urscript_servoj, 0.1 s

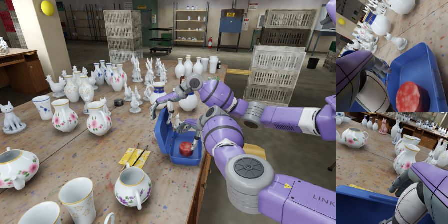R joints 92 36 -25 72 -125 73 -166, 706 -273 159, 12 31 -94, 99 1 13, 57, tips 15 11 125, 21 83 126, 4 83 125, -12 84 122. L joints 112 -18 -87 59 40 -58 29, 579 -275 76, 34 10 -94, -60 79 -13, 96, tips 15 10 124, 21 -104 125, 3 -104 126, -12 -103 122. Torso joints 329. Camera 438 394 576, 29 -83 -47, -94 -33 0
servoj([1.6133, 0.6286, -0.4277, 1.2508, -2.1845, 1.2771, -2.8897]) # right
rq_move(103) # right
set_thumb([0.015, 0.011, 0.125]) # right
set_index([0.021, 0.083, 0.126]) # right
set_middle([0.004, 0.083, 0.125]) # right
set_ring([-0.012, 0.084, 0.122]) # right
servoj([1.9522, -0.3073, -1.5109, 1.0324, 0.6930, -1.0128, 0.5140]) # left
rq_move(0) # left
set_thumb([0.015, 0.010, 0.124]) # left
set_index([0.021, -0.104, 0.125]) # left
set_middle([0.003, -0.104, 0.126]) # left
set_ring([-0.012, -0.103, 0.122]) # left
set_torso([0.329])

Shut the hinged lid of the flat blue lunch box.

servoj([1.6141, 0.6278, -0.4288, 1.2517, -2.1861, 1.2779, -2.8881]) # right
rq_move(104) # right
set_ring([-0.012, 0.083, 0.122]) # right
servoj([2.0459, -0.2112, -1.5080, 1.1994, 0.7712, -1.0853, 0.5522]) # left
set_thumb([0.015, 0.013, 0.124]) # left
set_index([0.021, -0.106, 0.124]) # left
set_middle([0.004, -0.107, 0.126]) # left
set_ring([-0.012, -0.107, 0.122]) # left
